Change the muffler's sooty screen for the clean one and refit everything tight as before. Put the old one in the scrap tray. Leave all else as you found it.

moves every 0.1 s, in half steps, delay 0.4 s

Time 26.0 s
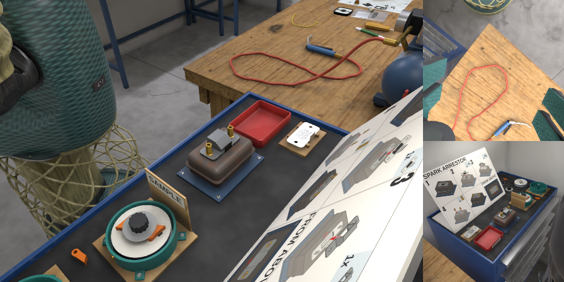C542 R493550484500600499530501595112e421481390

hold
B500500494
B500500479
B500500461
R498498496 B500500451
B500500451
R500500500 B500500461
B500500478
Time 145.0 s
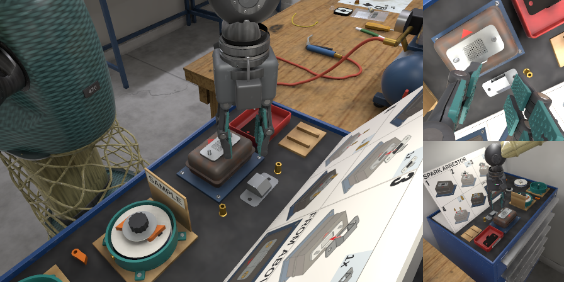C542 R506587348500600500599500515042e392490348

R505536496500478500500
R501522498500490500500
hold
hold
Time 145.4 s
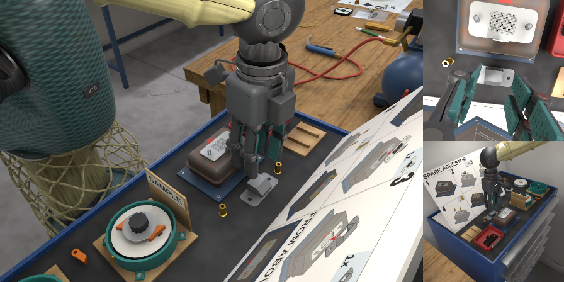C542 R511594344500600500570500571042e396502335

hold
hold
R502512501
R502524501
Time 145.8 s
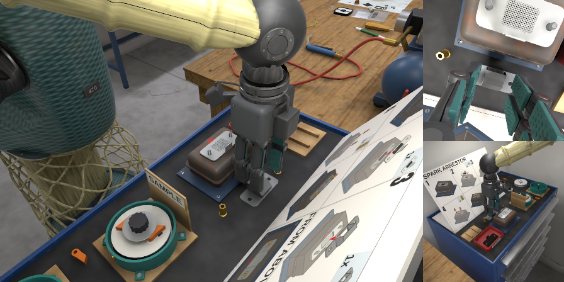C542 R511598343500600500565500576042e397503334

R502528501500498500500
R499526502
R499520502
R500512500
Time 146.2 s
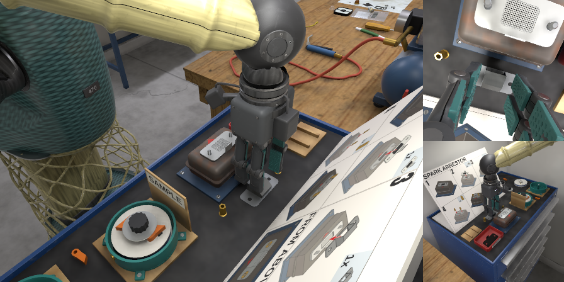C542 R511599344500600500565500576042e397503334

hold
hold
hold
hold
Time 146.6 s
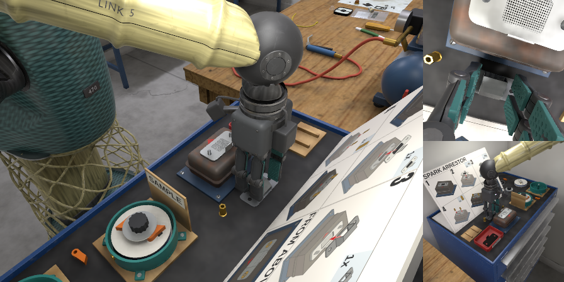C542 R511605344500600500564500576042e399505333

R500500500500500500460
R500500500500500500460
R499500502500500500460
R501500503500500500471
R502496501
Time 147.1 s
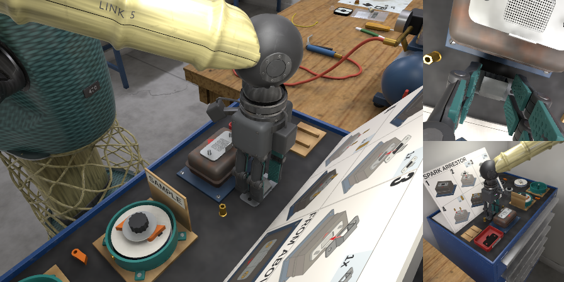C542 R511605343500600500564500576042e399505333

R500478500e492498497
R499456502e486492500
R495438504e483484508
R490430510e477478513
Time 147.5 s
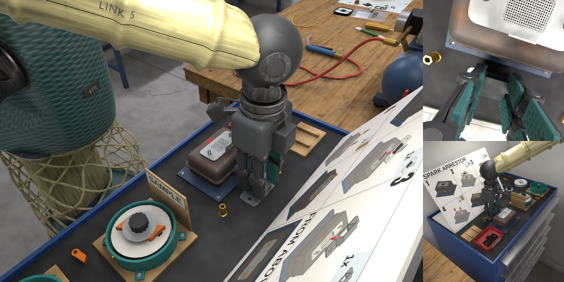C542 R511605344500600500564500576029e399505333

R476434525e467472513
R458446537e455468513
R445466545e450470512
R443482548e452474510
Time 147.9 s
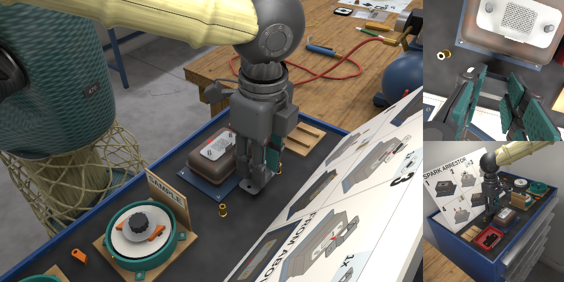C542 R511595344500600500564500576029e396503334

R452498542502502501500e462482506
R466504532e474490502
R480508518
R492508509
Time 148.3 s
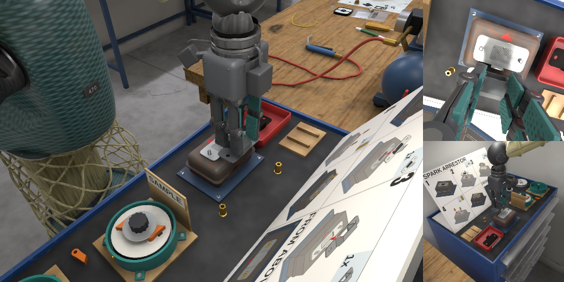C542 R501585352501600500564500576029e387497337

hold
hold
hold
R501504498
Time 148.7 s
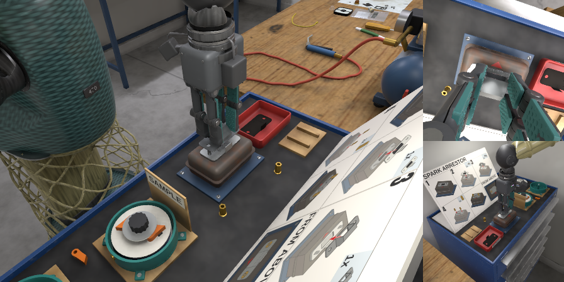C542 R494586358500600500565499576029e381494337

R502508497
R501508498
R502506501
R502506501
R500506500
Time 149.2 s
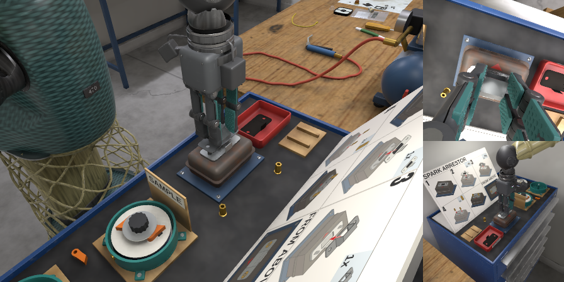C542 R494587358500600500565499576029e381494337

R500504500
hold
hold
R499504502
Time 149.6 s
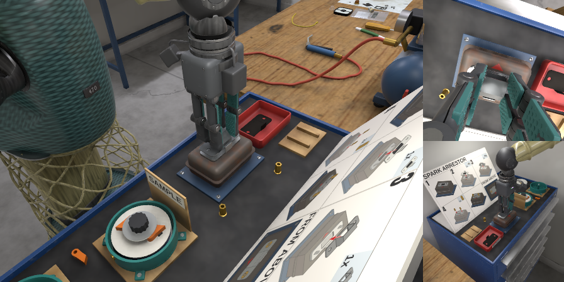C542 R495589357500600500565500576029e382494337

R500508500
R502508501
hold
hold
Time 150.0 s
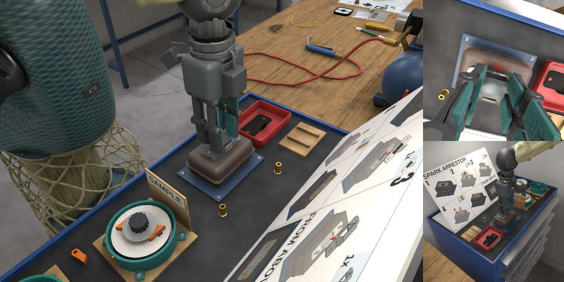C542 R495589357500600500565499576029e382494337

R500502500500500500511
hold
hold
hold
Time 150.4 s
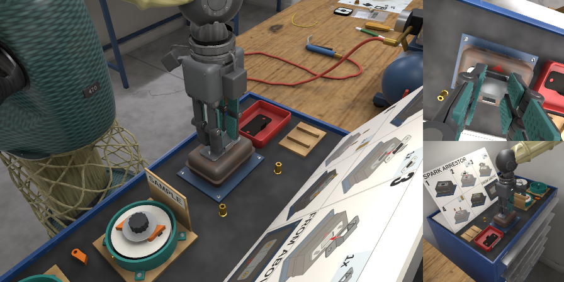C542 R495590357500600500565500576029e382494337

R499488502
R499466502e490496500
R501464484500510500484
R503484453500526500500
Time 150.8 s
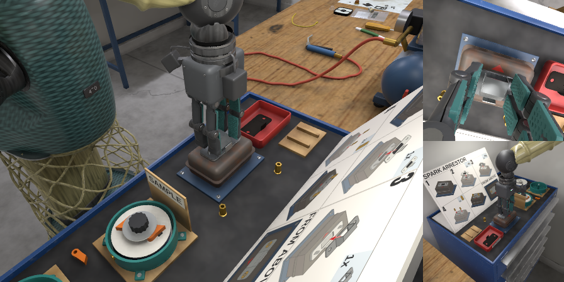C542 R495591357500600500565500576040e382494337

R505506429500538500500
R506510417500546500500e500506493
R503514417500548500500
R505520419500546500500
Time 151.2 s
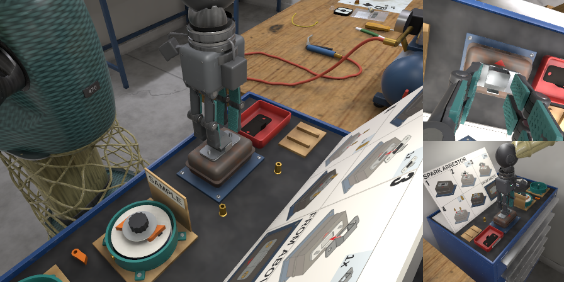C542 R495585355500600500569500572034e381494337

R504528430500540500500
R505536447498530499500e513510492
R502536465498520499500e511512491
R500530478497512501500e511508495
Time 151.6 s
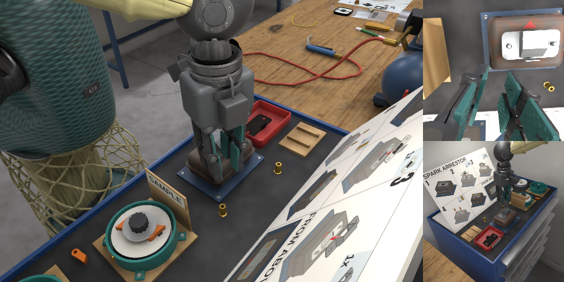C542 R496588337500600501589500545024e381495336

R501520491
hold
R499500502500500500500
hold
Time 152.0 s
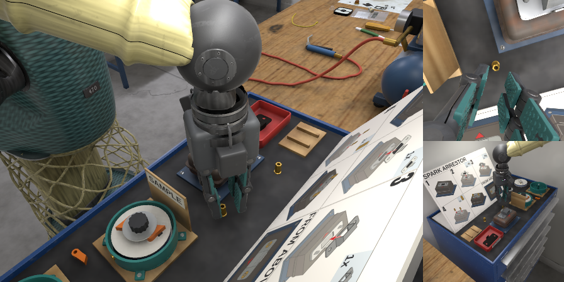C542 R497596326500600500597500525024e384497334

hold
R501510503500504500496
R499522502500506500500
R500530500
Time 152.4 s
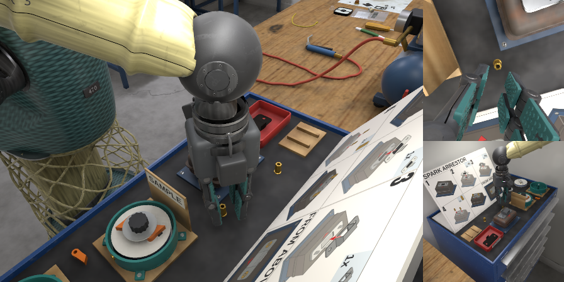C542 R497597326500600500597500525024e384497334

R500530500
R500522500
R500512500
R501504503
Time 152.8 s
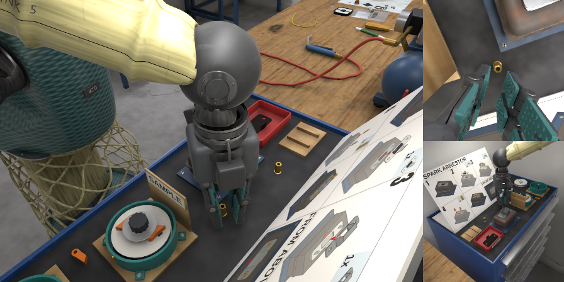C542 R497600326500600500598500522020e385498334

hold
hold
hold
R500500500500500500480
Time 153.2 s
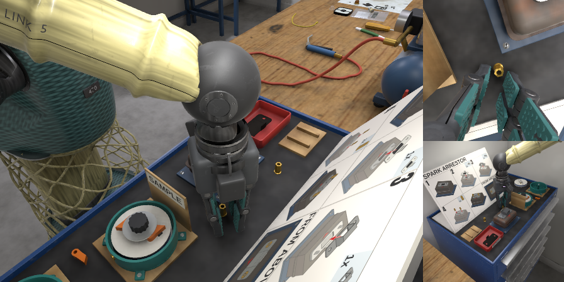C542 R497604325500600500598500522020e387499334

hold
hold
hold
hold
hold
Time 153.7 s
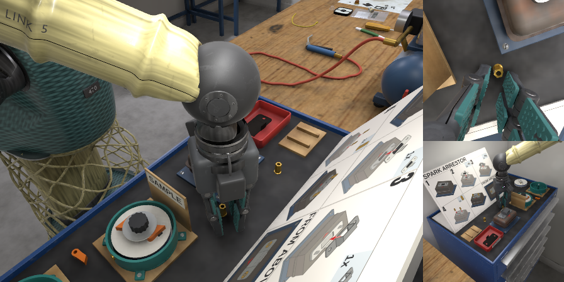C542 R497604326500600500598500522015e387499334

R500488500
R499468502e487494501
R498444506500502500500e481488506
R498430511500504500500e480480515
R495426525500508500500e479470527
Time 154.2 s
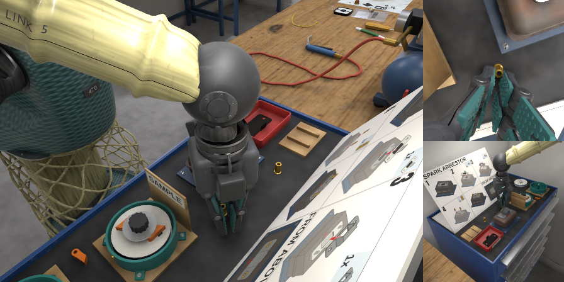C542 R497604326500600500598500522009e387499334

R488432545500514500500e477464537
R481448562500520500500e477460545
R478468575499524502500e482462548
R480492569501522503500e489470541
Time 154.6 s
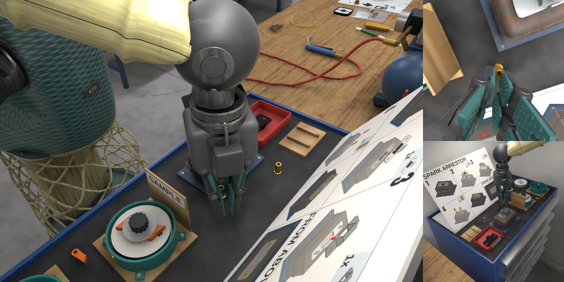C542 R496592327501600500598499520009e383496336

R487512547502516501500
R493520524
R496518509
R499510504500502500500
